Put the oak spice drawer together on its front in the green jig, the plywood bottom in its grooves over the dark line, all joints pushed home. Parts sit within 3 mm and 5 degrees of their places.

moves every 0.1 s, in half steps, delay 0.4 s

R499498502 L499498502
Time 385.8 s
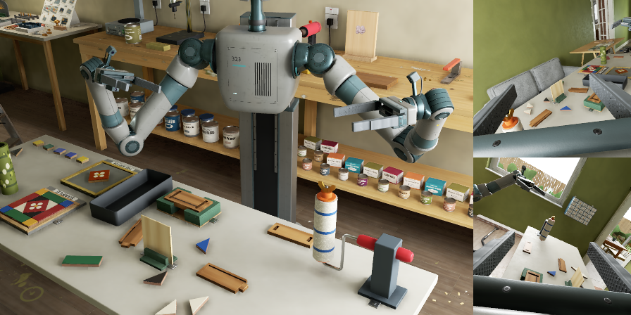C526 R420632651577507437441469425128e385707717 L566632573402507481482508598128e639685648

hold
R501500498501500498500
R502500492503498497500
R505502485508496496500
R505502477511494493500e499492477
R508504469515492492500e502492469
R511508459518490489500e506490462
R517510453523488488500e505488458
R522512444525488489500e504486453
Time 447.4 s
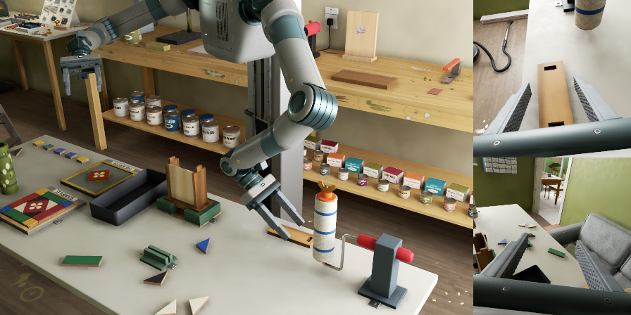C526 R376628637527529408404500472083e362612784 L536717567564564458445500417075e544616558

L502498501500500500460
L502498501500500500460
L502498501500500500460
L500498500500500500460
L499494502500500500490e493494496
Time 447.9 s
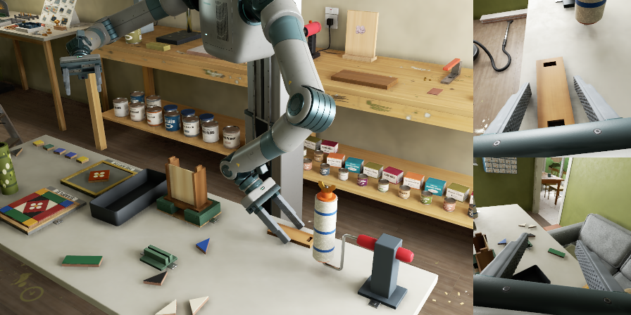C526 R376628637527529408404500472083e362612784 L536719567564564458445500417075e543618559

L501478503500496500490
L503460505500488500490
L504444506500476500500
L505436510500464500500
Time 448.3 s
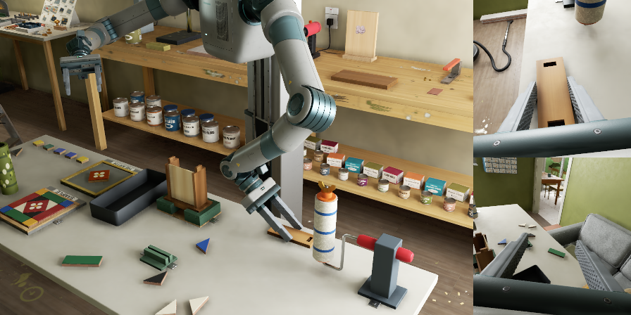C526 R376628637527529408404500472083e362612784 L536719567564564458445501417053e543618559

L505432510498456499500
L505432512500454500500
L505430512500452500500
L503430511500452500500
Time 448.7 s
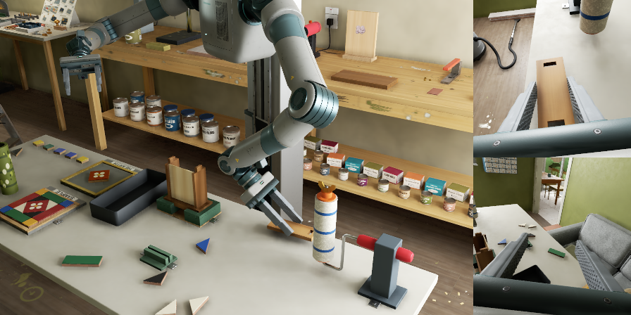C526 R376628637527529408404500472083e362612784 L536712568567565464452501412053e545614557

L503430511501452498500
L503430511501452498500
L500430513501452498500
L500430515498452499500
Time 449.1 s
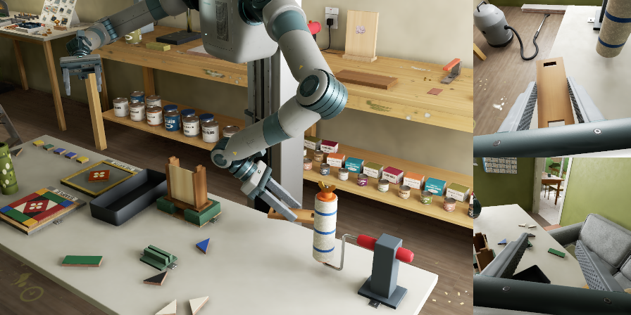C526 R376628637527529408404500472083e362612784 L537701569574565484478500402053e549607555

L498432514498452499500
L493436515500452500500
L486442517501452498500
L479448521501452498500
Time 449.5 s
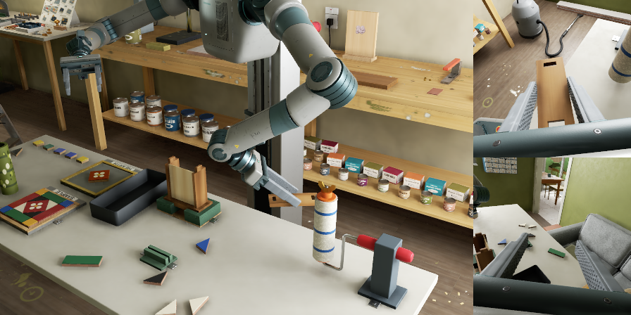C526 R376628637527529408404500472083e362612784 L537689571576564506507501400053e555600554

L472454522500452500500
L467460525500452500500
L459466529500452500500
L452472531500454500500
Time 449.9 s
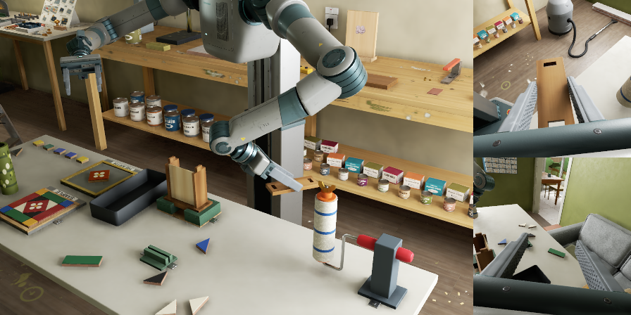C526 R376628637527529408404500472083e362612784 L535678573572564527535500406053e561593555

L445480533500452500500
L438484535500452500500e493492496
L434490536500452500500
L432490535500452500500
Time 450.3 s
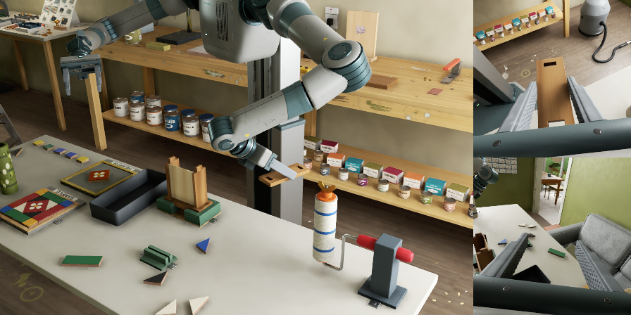C526 R376628637527529408404500472083e362612784 L529672578561564546560500420053e563589555

L432492537502452501500
L430492536500452500500
L430494536500452500500
L430494534500452500500
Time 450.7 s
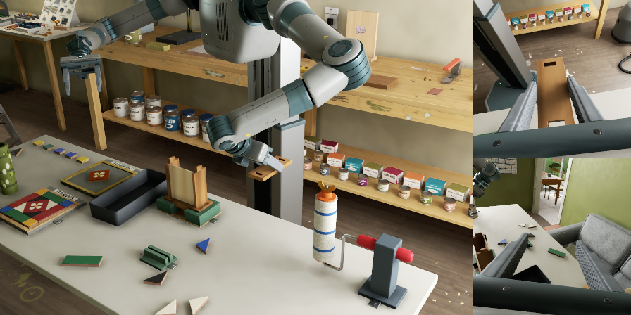C526 R376628637527529408404500472083e362612784 L518669583546564561580500440053e563588554

L429492532499452502500
L429492532499452502500
L429492532499452502500
L431492531502452501500
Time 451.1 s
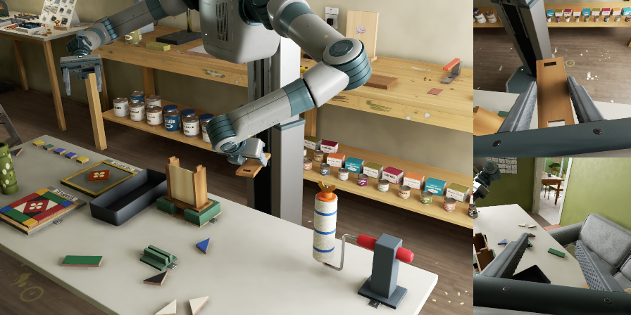C526 R376628637527529408404500472083e362612784 L506669589527564572594499466053e563588555

L432492529502452501500
L430492528500452500500
L430494528500452500500
L432492529499452502500
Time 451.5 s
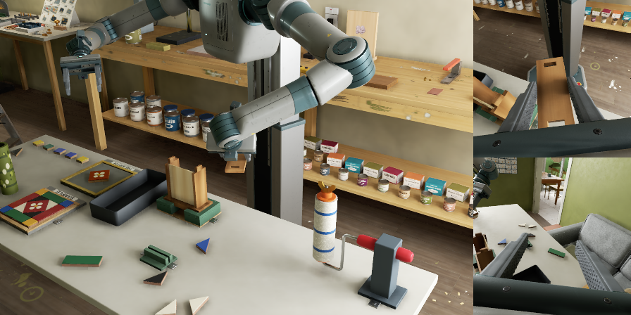C526 R376628637527529408404500472083e362612784 L494668594505565576600500494053e566587555

L433492525499450502500
L433492525499450502500
L434494523500452500500
L434494523500452500500
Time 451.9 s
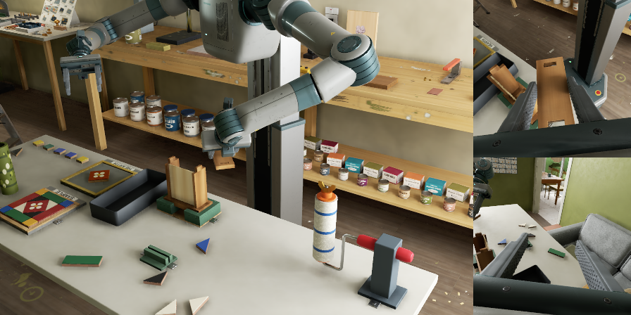C526 R376628637527529408404500472083e362612784 L481667599484564575598499522053e568586556

L434496523500452500500
L434500521500452500500
L436506522500454500500
L441514519499456502500
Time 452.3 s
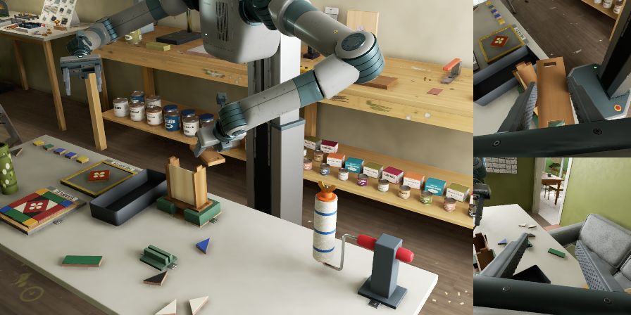C526 R376628637527529408404500472083e362612784 L470666603463564567587500549053e571585557

L455524517499466502500
L469532513501476503500e475520492
L485526508
L494514504
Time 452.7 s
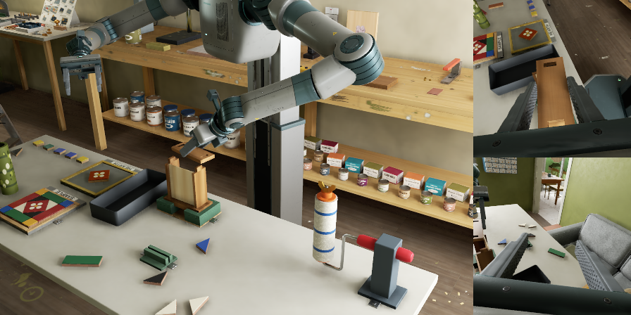C526 R376628637527529408404500472083e362612784 L458667606446565553570499572053e571586557

hold
hold
hold
L501502504498498499500
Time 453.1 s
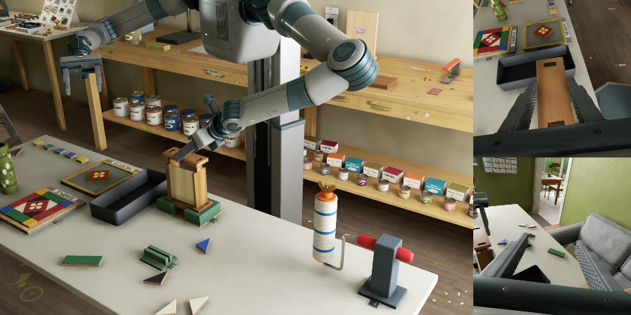C526 R376628637527529408404500472083e362612784 L453672608438564546559500580053e567589556

L499506504
L499510504
L499512502
L501512503
L501510503
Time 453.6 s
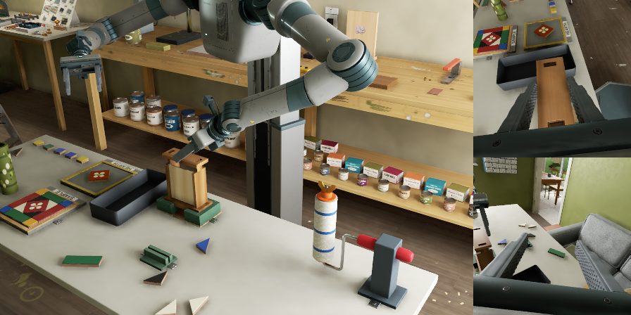C526 R376628637527529408404500472083e362612784 L453672608438564545559500581053e567589556

L501508503
L501510503
hold
hold
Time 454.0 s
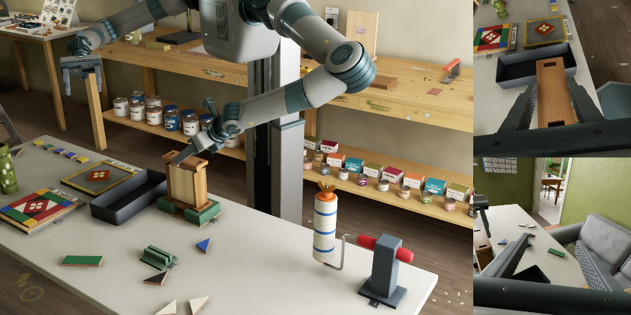C526 R376628637527529408404500472083e362612784 L452675608438564545559500581053e566591556

L502504501499500497500
hold
hold
hold
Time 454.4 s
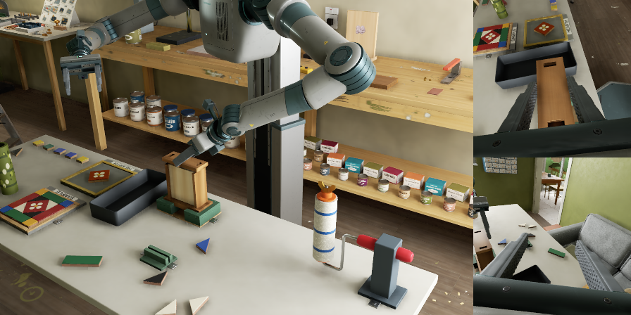C526 R376628637527529408404500472083e362612784 L452676608438564545559500581053e566591556

L504506501
L504512501
L504516501
L504516501
L504516501
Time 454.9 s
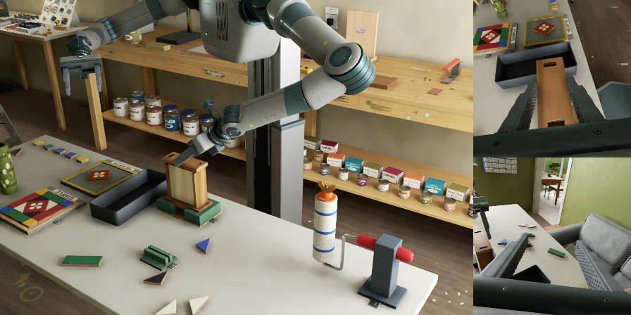C526 R376628637527529408404500472083e362612784 L452676608438564545559500581053e565591556

L501516503499500497500
L501514503
hold
L502508501
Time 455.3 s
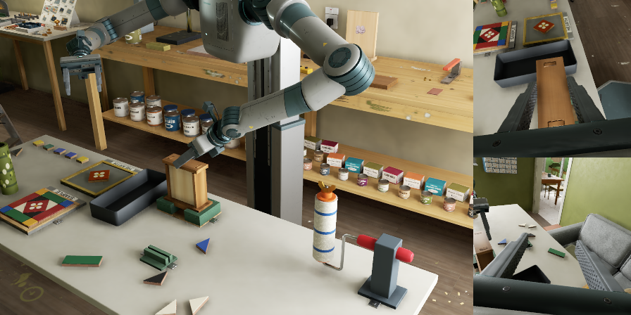C526 R376628637527529408404500472083e362612784 L452678608438565545559500581053e565592556

L504502501501500498500
L504500501
hold
hold
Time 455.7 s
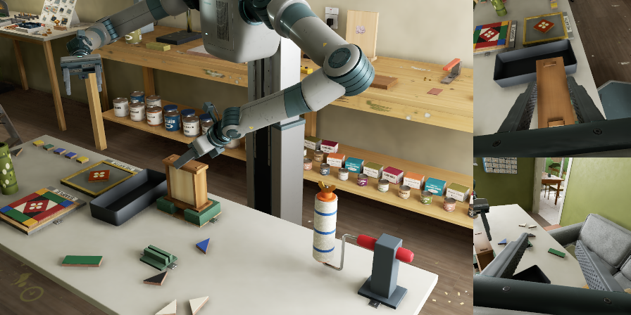C526 R376628637527529408404500472083e362612784 L452678608438565545559500581053e565592556

hold
L503500503500500500530
hold
hold
hold
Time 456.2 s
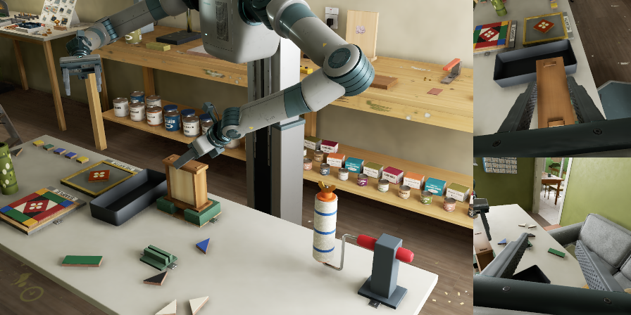C526 R376628637527529408404500472083e362612784 L452678608438565545559500581053e565592556

L503490499
L508474496
L513452494
L518436491
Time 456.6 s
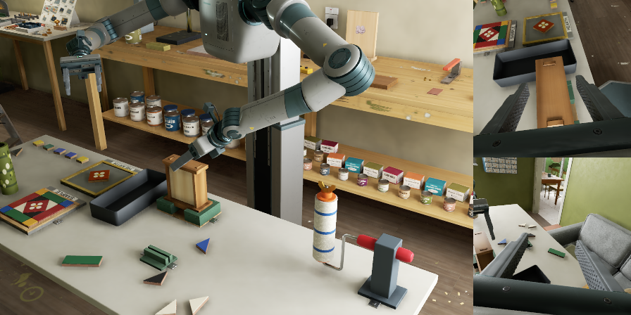C526 R376628637527529408404500472083e362612784 L453678608438565545559500581083e565592556

L520426490
L521422488
L518428489
L516440490
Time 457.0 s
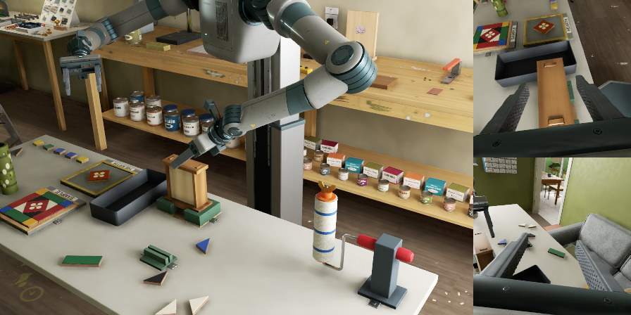C526 R376628637527529408404500472083e362612784 L454675607438565545559500581083e567590557

L512458495
L506476500
hold
hold
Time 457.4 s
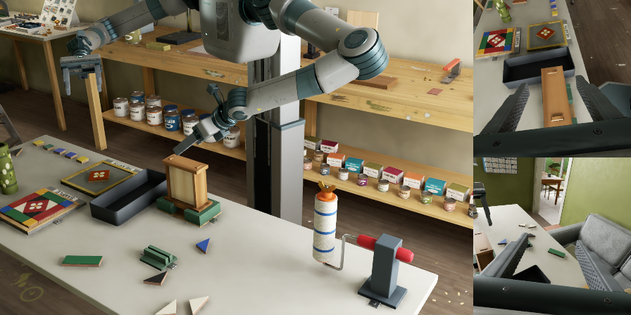C526 R376628637527529408404500472083e362612784 L457662604438565544558500581083e574582559

hold
hold
hold
hold
